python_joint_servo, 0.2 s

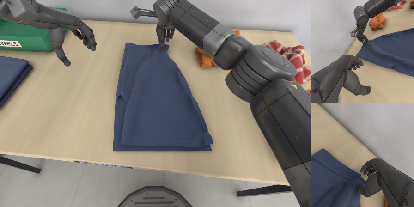R joints 93 3 -73 44 47 -68 44, 744 -39 35, 0 0 -100, 100 -4 0, 43, tips 15 18 124, 21 76 125, 4 76 125, -13 77 121, -28 78 110. L joints 117 59 -90 107 95 -65 13, 523 206 160, -1 0 -100, -80 61 1, 70, tips 15 -5 125, 21 -89 125, 4 -89 125, -13 -90 122, -28 -91 109. Torso joints 172. Base. Head -1 46. Camera 163 0 439, 56 -1 -83, -2 -100 0
right.servo_j([1.621, 0.060, -1.268, 0.770, 0.823, -1.193, 0.776])
right.gripper.move(0.043)
right.move_thumb(0.015, 0.018, 0.124)
right.move_index(0.021, 0.076, 0.125)
right.move_middle(0.004, 0.076, 0.125)
right.move_ring(-0.013, 0.077, 0.121)
right.move_little(-0.028, 0.078, 0.110)
left.servo_j([2.044, 1.024, -1.573, 1.871, 1.650, -1.136, 0.234])
left.gripper.move(0.070)
left.move_thumb(0.015, -0.005, 0.125)
left.move_index(0.021, -0.089, 0.125)
left.move_middle(0.004, -0.089, 0.125)
left.move_ring(-0.013, -0.090, 0.122)
left.move_little(-0.028, -0.091, 0.109)
torso.move(0.172)
base.move(0.000, 0.000, 0.000)
head.move(-0.018, 0.798)

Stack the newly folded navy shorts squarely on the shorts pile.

right.servo_j([1.654, 0.061, -1.294, 0.765, 0.863, -1.200, 0.774])
right.gripper.move(0.046)
right.move_thumb(0.015, 0.016, 0.124)
right.move_index(0.021, 0.077, 0.125)
right.move_middle(0.004, 0.077, 0.125)
right.move_ring(-0.013, 0.078, 0.121)
right.move_little(-0.028, 0.080, 0.110)
left.servo_j([2.045, 1.022, -1.576, 1.885, 1.629, -1.128, 0.265])
left.move_thumb(0.015, -0.005, 0.124)
left.move_ring(-0.013, -0.089, 0.122)
left.move_little(-0.028, -0.091, 0.108)
